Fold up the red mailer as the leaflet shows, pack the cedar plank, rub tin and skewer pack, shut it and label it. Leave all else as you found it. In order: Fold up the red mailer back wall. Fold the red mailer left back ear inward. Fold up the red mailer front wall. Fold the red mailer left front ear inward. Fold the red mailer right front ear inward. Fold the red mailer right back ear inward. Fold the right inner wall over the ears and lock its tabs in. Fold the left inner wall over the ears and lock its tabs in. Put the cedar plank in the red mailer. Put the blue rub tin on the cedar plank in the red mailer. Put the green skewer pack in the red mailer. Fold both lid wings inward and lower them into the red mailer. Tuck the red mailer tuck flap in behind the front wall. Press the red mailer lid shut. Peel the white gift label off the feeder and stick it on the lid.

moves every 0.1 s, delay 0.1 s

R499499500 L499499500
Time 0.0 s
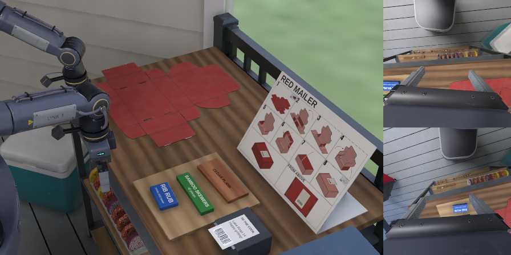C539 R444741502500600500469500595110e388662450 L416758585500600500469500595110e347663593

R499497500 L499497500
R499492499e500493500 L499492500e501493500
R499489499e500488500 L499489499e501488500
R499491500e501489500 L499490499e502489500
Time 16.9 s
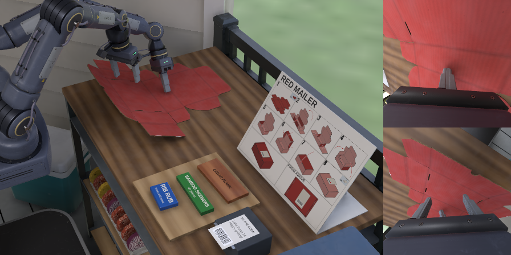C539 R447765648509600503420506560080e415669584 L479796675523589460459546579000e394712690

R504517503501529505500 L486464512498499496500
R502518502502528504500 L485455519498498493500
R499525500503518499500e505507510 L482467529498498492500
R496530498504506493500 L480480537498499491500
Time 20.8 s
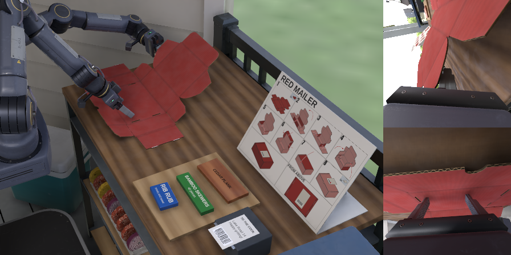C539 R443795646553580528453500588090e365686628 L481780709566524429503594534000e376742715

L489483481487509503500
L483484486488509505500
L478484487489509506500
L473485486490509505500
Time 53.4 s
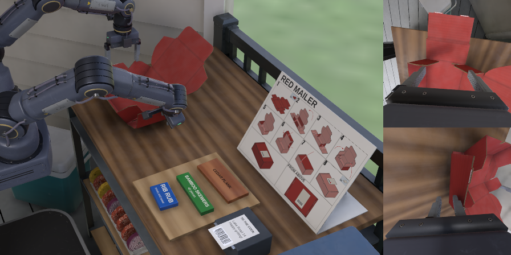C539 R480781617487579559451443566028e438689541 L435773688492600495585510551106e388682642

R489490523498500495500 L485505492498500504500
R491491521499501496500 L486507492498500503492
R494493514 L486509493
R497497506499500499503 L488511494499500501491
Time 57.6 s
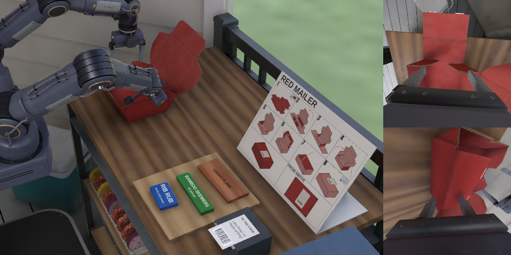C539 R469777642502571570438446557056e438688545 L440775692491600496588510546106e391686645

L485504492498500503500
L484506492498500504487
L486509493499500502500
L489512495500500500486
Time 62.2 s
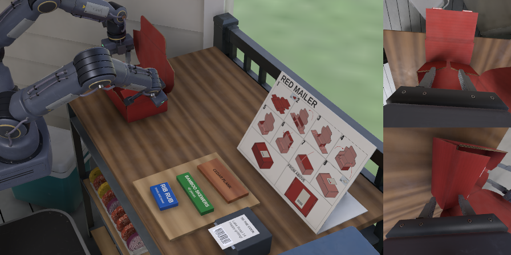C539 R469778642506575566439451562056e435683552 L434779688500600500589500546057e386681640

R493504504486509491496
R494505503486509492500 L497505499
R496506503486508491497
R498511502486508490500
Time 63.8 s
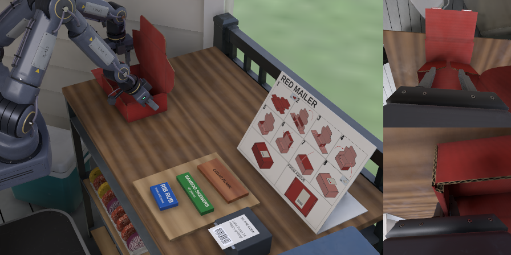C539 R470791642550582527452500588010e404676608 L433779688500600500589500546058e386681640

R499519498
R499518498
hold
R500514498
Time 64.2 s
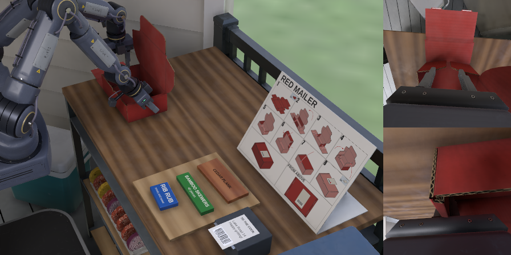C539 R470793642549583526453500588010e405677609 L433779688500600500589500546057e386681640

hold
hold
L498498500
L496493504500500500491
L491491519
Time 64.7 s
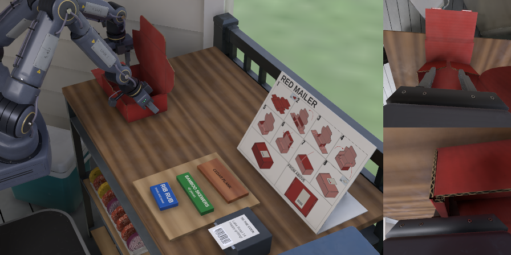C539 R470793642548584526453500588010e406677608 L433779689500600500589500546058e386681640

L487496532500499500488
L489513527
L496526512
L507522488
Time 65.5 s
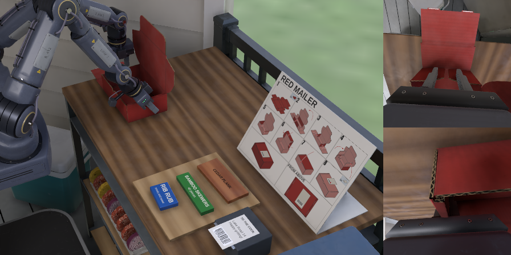C539 R470793642548584526453500588010e406677608 L435785687500600500589500547046e390686638

L508500484500500500540e499500494
L505499490e498499498
L504499491499500499532e499500497
L504499491e500501496
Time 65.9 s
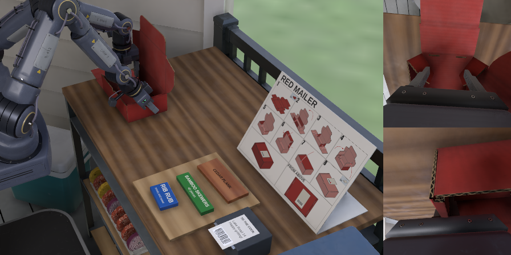C539 R470793642548584526453500588010e406677608 L439785680500600500588500547097e389686635

L503499491e500500495
L499500491500500500500e498499495
L494500491e496497495
hold
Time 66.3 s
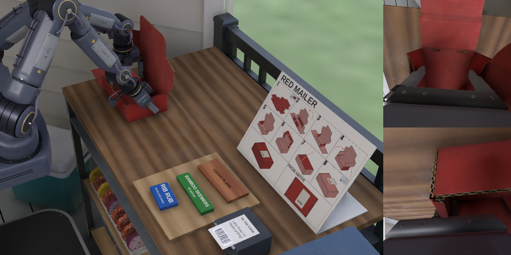C539 R470793642548584526453500588010e406677608 L439785677500600500588500547109e388685633

L499500496
L508500502
L517501507
L514500507
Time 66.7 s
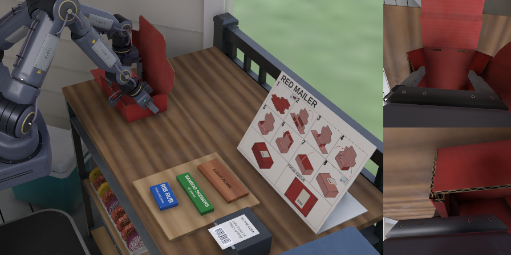C539 R469793642548584526452500588010e406677608 L441785677500600500589500546110e390687634

L505500504500499500490
L498497504501499500490
L493493505501499499490
L490488507
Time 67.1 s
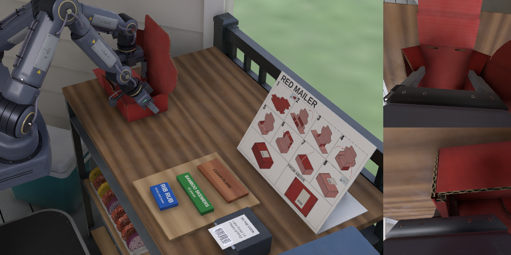C539 R470793641548584526453500588010e406677608 L443785678500600500589500546110e390687635

L489485506500499500500
L488476512500498501490
L487469518500495500490
L486478523498486500460
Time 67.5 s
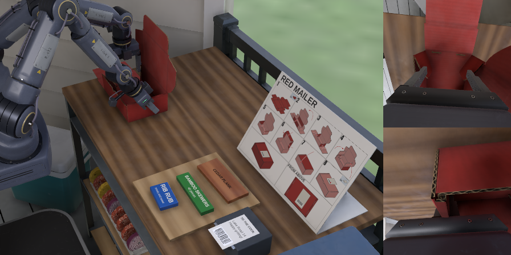C539 R470793641548584526453500588010e406677608 L438776682500600500587500549099e386681636

L484491526496476500460
L484498529496471500466
L484499528496471500500
L484499528496471500500
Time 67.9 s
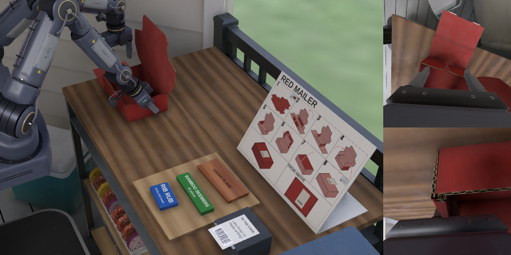C539 R470793641548584526453500588010e406677608 L432772694501600495566503576072e386681643

L485501527496470500492e502501519
L487505525497470500500
L488511522498471501504
R500512499501500498500 L490518518499471502500
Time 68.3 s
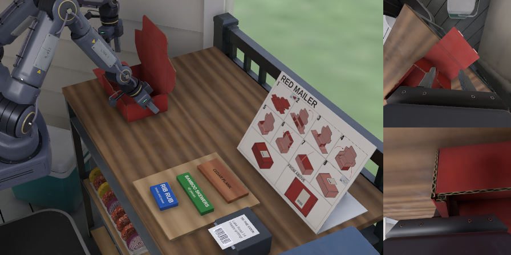C539 R470793641548584526453500588010e406677608 L426774705505599491527508596060e388683650

L490523516500470502500
L491525515500471503500
L491526515500471503504
L492526515500471503500
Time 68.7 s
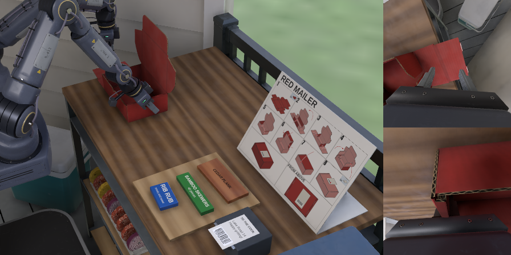C539 R470793641548584525453500588010e405677608 L422784712504600492483509598064e394691653

L492523513500473502500
L495514508501483502500
hold
L500500499500500500500
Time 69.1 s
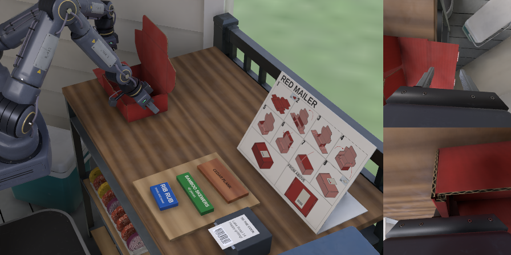C539 R470793641548584525453500588010e405677608 L419792717503600494453507588064e398696654

hold
L500501500
L502509499
L504517498
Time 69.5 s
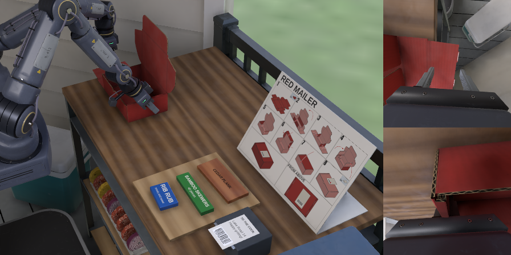C539 R470793641548584525453500588010e406677608 L420792717503600493453507588064e398697655

L504513495
L504504493
L505500491
L504500492
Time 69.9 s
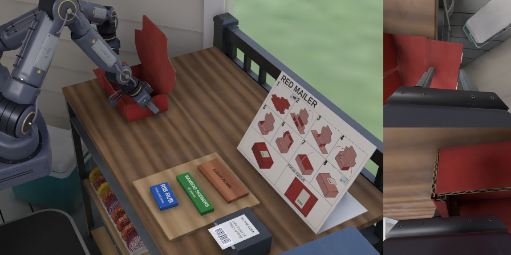C539 R470793641548584525453500588010e406677608 L421797715503600494453507588064e399699654

L503498493500500499500
L503495493
L503489493
L504483492
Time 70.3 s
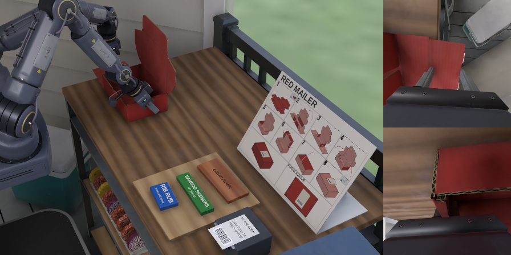C539 R470793641548584525453500588010e405677609 L421795715503600495453506588065e399698653

L505481490497500499500
L506481487495500498500
L507482485494501497500
L509483483494501497500
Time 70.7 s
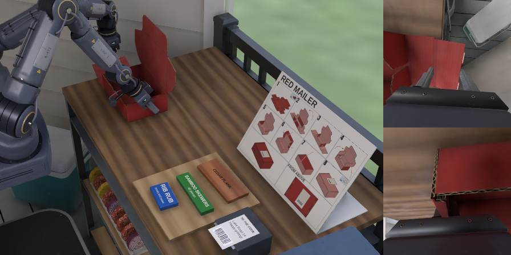C539 R470793641548584525453500588010e406677608 L422788713504600493453508588065e396694651

L510487481494500497500
L510488481493500496500
L509489482494500496500
L507490486494500497491
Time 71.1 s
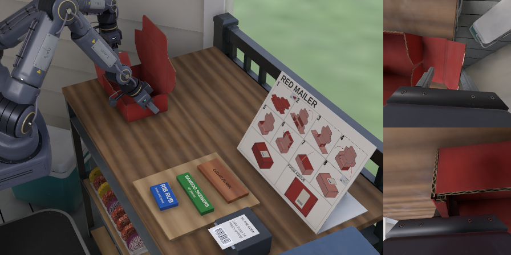C539 R470793641548584525453500588010e406677608 L426782707508599485454517587064e394690650

R500512498 L495492507492500496500
L483494531490500494470
L478498540488500493500
L480503534487500493472
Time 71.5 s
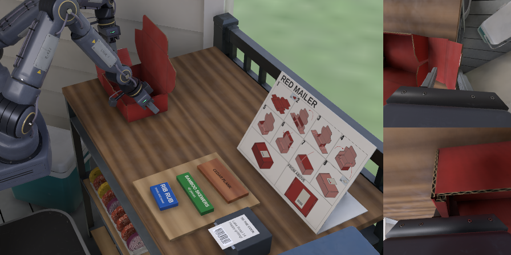C539 R470793641548584526453500588010e406677608 L423779713515595473455531584035e391689665

L483507529487500493500
L486511526487500493480
L490522517484500491500
L496531506483500490500
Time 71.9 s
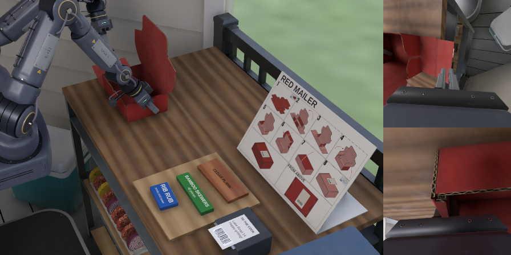C539 R470793641548584525453500588010e406677608 L416783725524586455460551576000e387697688

L499523500488500493500
hold
L500499498
hold
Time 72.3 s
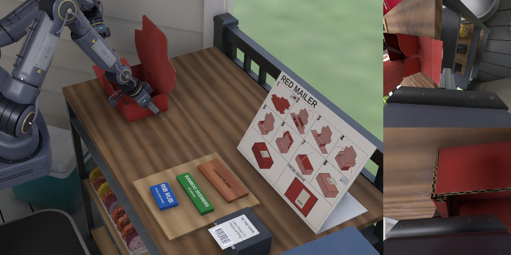C539 R470793641548584525453500588010e406677608 L416791726531576443465565567000e386703695

hold
hold
L501500499
L502499498
hold
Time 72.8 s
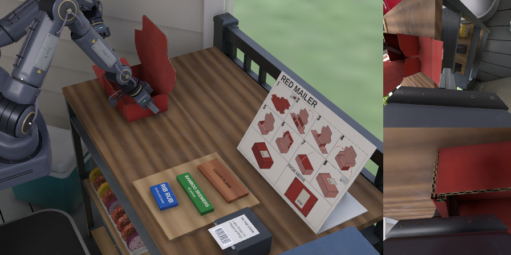C539 R470793641548584525453500588010e406677608 L416791726531576443464565567000e386703695

hold
hold
L504510491499500500500
L508516483498500499500
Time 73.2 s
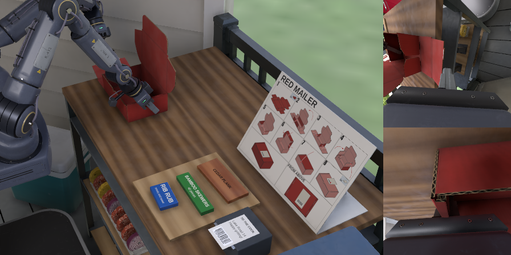C539 R470793641548584525453500588010e406677608 L416792725531576443464565567000e387704695

L512505476496500498500
L514486474495500497500
L514475475498500498500
L513471476502500500510
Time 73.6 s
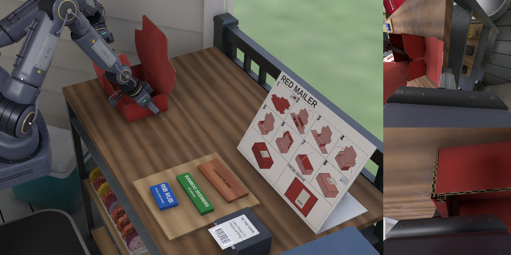C539 R470793641548584525453500588010e406677608 L422790715533572439466570564000e388700690

L514473477508500501507
L517477474511500500524
L519481477515499498500
L519485480516499497534
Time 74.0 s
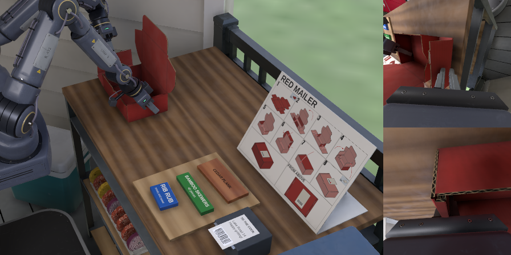C539 R470793641548584525454500589010e406677609 L428779706533581451466559573004e387687674

L517491485513499495500
L517495488510499494540
L515499491508499493540
L517501490507499492539
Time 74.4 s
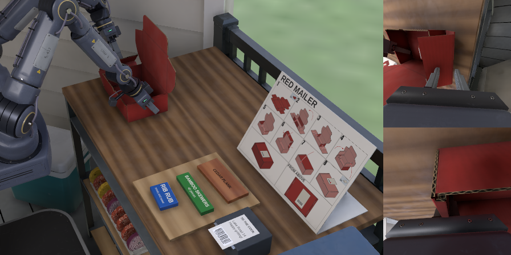C539 R470793641548584525454500589010e406677608 L434777701541584464470549582051e385681664

L521502486505500488500
L526502482504501485490
L522501481500502486500
L516499483497503488500
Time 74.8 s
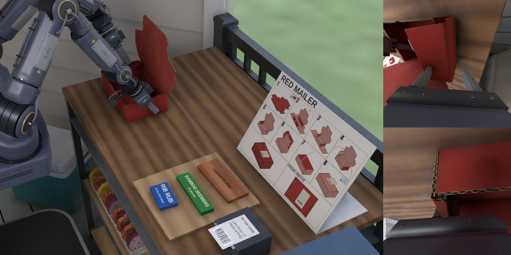C539 R470793641548584525454500589010e406677608 L443777693555576466481551584076e384679663

L509499490497502492500
hold
hold
hold
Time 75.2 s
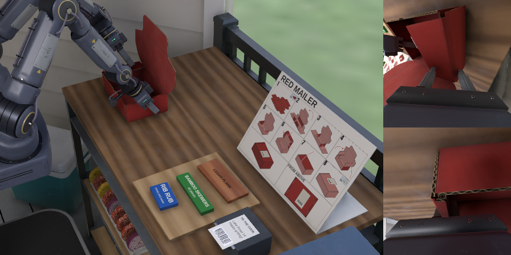C539 R470793641548584525454500589010e406677608 L446777691560571463486555583056e384680665

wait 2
L499503497506497504497e502498482
L499504495512494506494
L499504493515492507500
L498505494515492508493
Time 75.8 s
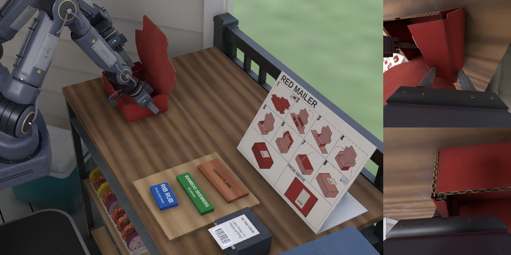C539 R470793641548584525454500589010e406677608 L446778690558577475479545587050e383677654

L497506495515492508500
L498507496515492507497
L499512498515492506500
L500517500515492505488
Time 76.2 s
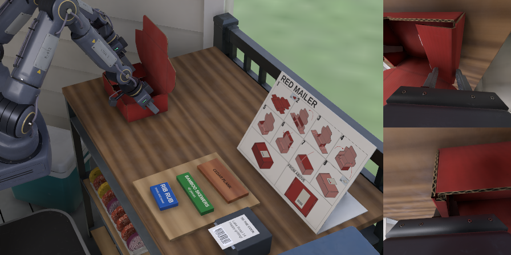C539 R470793641548584525454500589010e406677608 L445780688551586499464522591044e383678639

L500521504514492503500e509515476
L501522502512494501490e507510491
L499518506509496499481
L499515505505498497485
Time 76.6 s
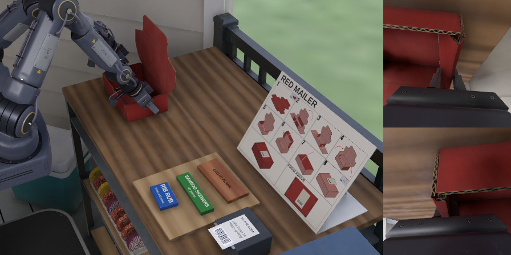C539 R470793641548584525454500589010e406677609 L444787691547585523454502589018e386682633

L500511503503500497500
Le505505502
Le500497512
Le498493518
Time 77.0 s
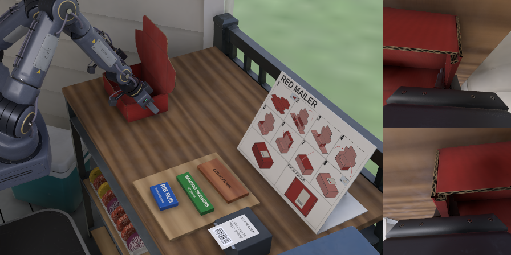C539 R470793641548584525454500589010e406677608 L444790692550582527453500588009e387683633

L501505499499500501500e498494518
L501509499e503501510
L501514499e508509503
L500517499
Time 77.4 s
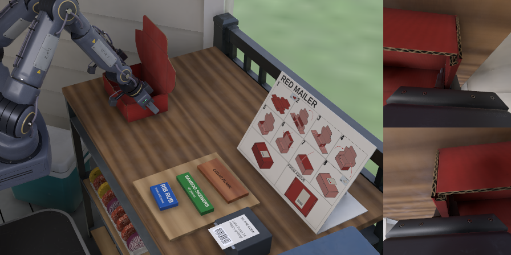C539 R470793641548584525454500589010e406677608 L444791692550582526453500588009e387682637

L500518499
L500517499
hold
hold
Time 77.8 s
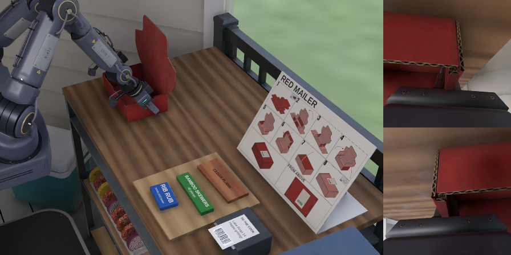C539 R470793641548584525454500589010e406677608 L444793692549583526453500588010e387681641

hold
hold
R500511500 L502512500
R501504502 L502505500
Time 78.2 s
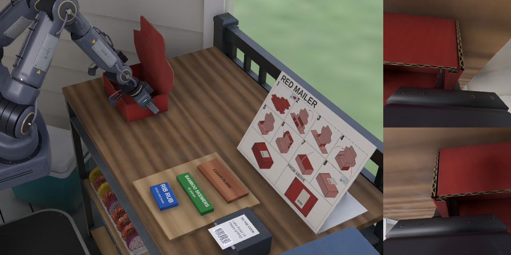C539 R470793641548584525454500589010e406677608 L444793692548584526453500589009e386681641

R502497503501499497516 L502498500501500498517
R502495504 L502496500
R501496502
L501498498
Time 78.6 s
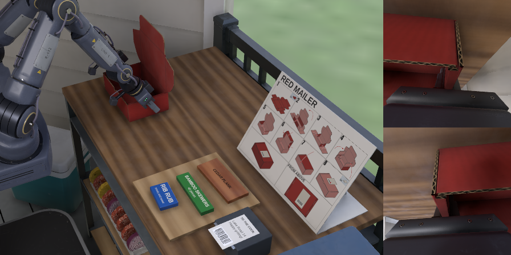C539 R471792642548584525453501588010e405676608 L444792693548584526453500588014e385680641

hold
L500499499500500499500
hold
R498495499500500501500 L498495499499500501500
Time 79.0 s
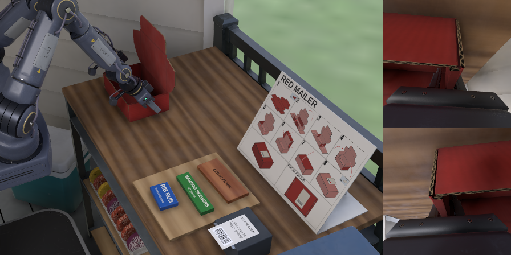C539 R471792642549583526453500588026e404676609 L444792692549583526453500588026e386681639

R496489498499500503500 L497489498498500503500e486483524
R495486498498500504503 L496485498498500503500e486485515
R494483497497500504500 L496483498498500503500e493494487
R494480496497500505505 L494480497497500505504e498502467
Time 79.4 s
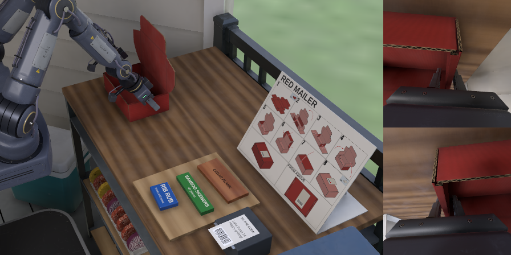C539 R469787642546585524453500588026e403672604 L443787692546585524453501588026e381675643

R492472495496500508500 L492472494496500508500e497504459
R491468493494498509508 L489467496496502510506e494502468
R494476490492489506500 L488470503497509511500
R498490486491480504508 L488478510498517511503
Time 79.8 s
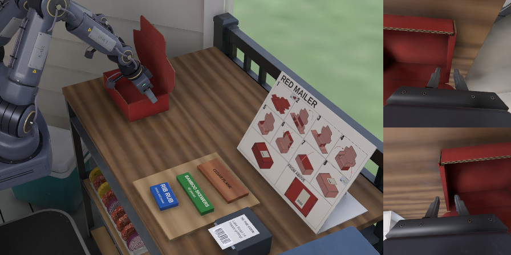C539 R466776639536591519450501587039e401666594 L439775690536591518456500590032e378675631

R502497484490475503500 L489482514498522510500
R502497484490475503508 L489483513498523510500
R501495484491475503500 L488483513499522509500
R501495483491476503509 L489484513500522508505
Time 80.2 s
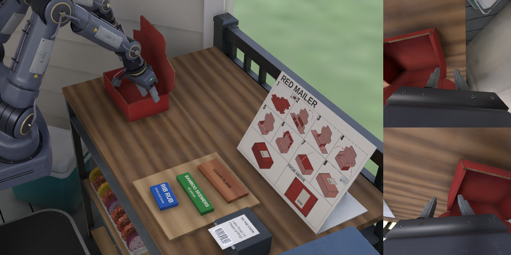C539 R467774633525595517423509563055e409665583 L435767696525597506486498599035e377672640

R501496483490476503500 L490485514500523508500
R501496483490475503508 L491486515500524507500
R502496483490475503500 L492487515501524506500
R503496482490476503508 L492488514502523505504
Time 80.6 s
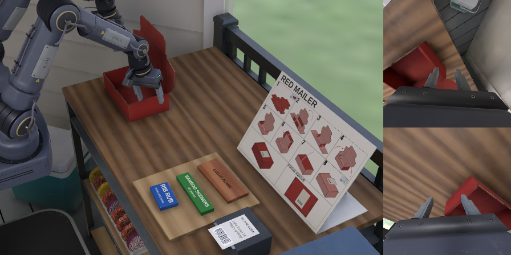C539 R468772626515598510405512530072e413666577 L431761702516599499521498598040e376671648

R504496480490475503500 L492488515502523505500e507506509
R505496479491475503509 L493490516502524504500e510508506
R507496478491476502500 L494491515502524504500e511509506
R509496475490475502508 L494491516502524503504e508507508
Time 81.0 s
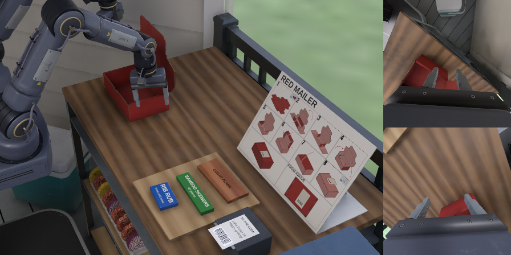C539 R470770617509600501401509492089e417667573 L428756709508600498554497584044e378673652

R514497470490476503500 L494491515502524503500e509508507
R520498465491477503500 L494491516502524503500e508508507
R528501461494483502500 L494491515502524503500e509508506
R534503457496488501500 L494492514502522503500e507507507
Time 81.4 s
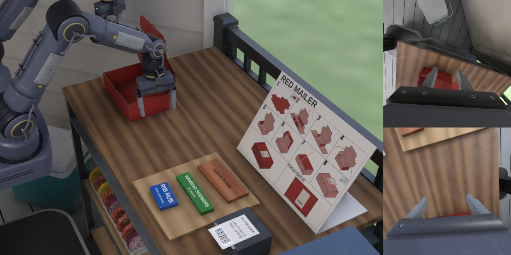C539 R477769604506599490409502458097e421669569 L426753716503600499580499560048e381676654

R536504458498494500500 L497495508501513502500
R537505458499498499503
R537505459
R538505459
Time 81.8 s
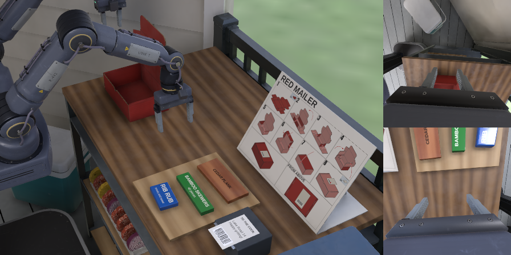C539 R493771586507599488413500451097e428675563 L425751719500600500588500547048e382676655

R538505459500499500500
R538506459
R538506459
R538505459
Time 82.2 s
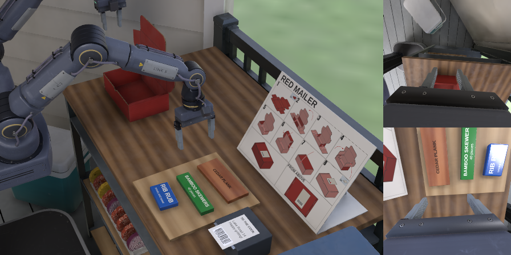C539 R510774568506599488413500450100e437685558 L426751719500600500588500547048e382676655

R537505459500499499500
R534504463
R520502478
R505500494
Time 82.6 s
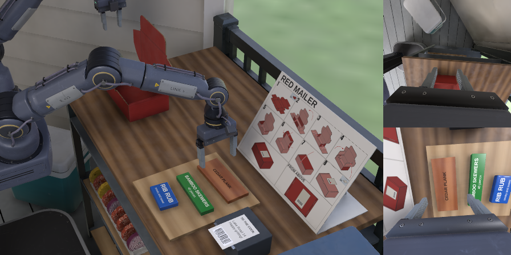C539 R525777552507599488414500450100e445697553 L426751719500600500588500547048e382676655

hold
hold
R499498500
hold
